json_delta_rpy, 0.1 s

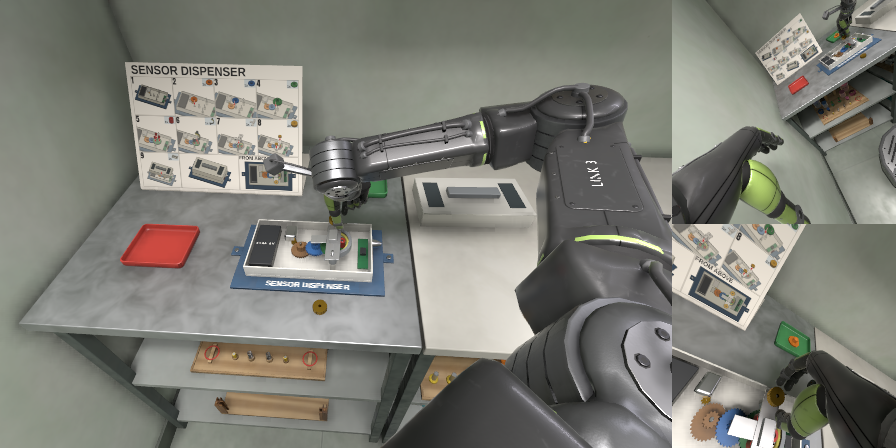R 474 -335 877, 1 2 -100, 64 -77 -1, 29, tips 6 25 123, 24 69 125, 7 69 125, -10 41 66, -21 39 59. L 266 413 1076, 0 0 -100, -85 53 0, 96, tips 15 12 123, 21 -106 124, 4 -106 125, -13 -107 122, -28 -104 102. Base. Head -36 45. Camera 85 -48 1341, 57 -41 -71, -59 -81 0

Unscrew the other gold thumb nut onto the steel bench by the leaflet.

{"right": {"position": {"x": 0.7, "y": -0.3, "z": -0.3}, "rotation": {"roll": 0.1, "pitch": 0.0, "yaw": -11.9}, "thumb": {"thumb_x": 2.2, "thumb_y": -1.1, "thumb_z": 0.0}}}
